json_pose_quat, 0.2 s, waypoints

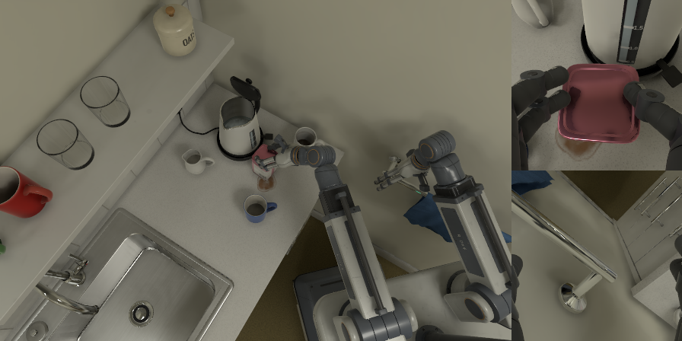R 429 -73 1081, 0 0 -100, 0 100 0, 126, tips 0 -75 146, 12 74 147, -12 74 147. L 631 323 1047, 49 54 -69, 65 -75 -12, 46, tips 0 32 146, 12 -32 146, -12 -31 147. Camera 143 467 2137, 37 -8 -93, -23 -97 0
{"right": {"position": [0.429, -0.073, 1.081], "rotation": [0.001, 0.000, -1.000, 0.000], "gripper": 0.126, "thumb": [0.000, -0.075, 0.146], "index": [0.012, 0.074, 0.147], "middle": [-0.012, 0.074, 0.147]}, "left": {"position": [0.631, 0.323, 1.047], "rotation": [0.190, -0.869, -0.299, -0.345], "gripper": 0.046, "thumb": [0.000, 0.032, 0.146], "index": [0.012, -0.032, 0.146], "middle": [-0.012, -0.031, 0.147]}}

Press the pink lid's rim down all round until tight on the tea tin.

{"right": {"position": [0.429, -0.074, 1.082]}, "left": {"position": [0.631, 0.324, 1.062], "rotation": [0.189, -0.870, -0.299, -0.345], "thumb": [0.000, 0.032, 0.145], "middle": [-0.012, -0.031, 0.146]}}
